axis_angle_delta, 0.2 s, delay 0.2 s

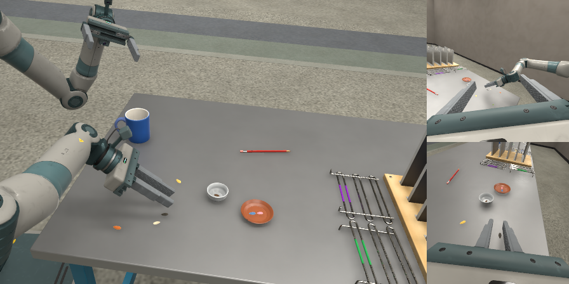R 659 -142 54, 76 1 -65, 1 -100 0, 28. L 471 208 303, 37 -93 -9, -84 -37 38, 128. Camera 736 -791 703, 4 81 -58, 100 -1 6

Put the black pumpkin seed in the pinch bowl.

right position: -1.6 -1.4 -2.4; rotation: 0.02 -0.52 0.86 4.9
left position: 0.0 -0.1 0.0; rotation: 0.57 -0.42 0.71 0.1
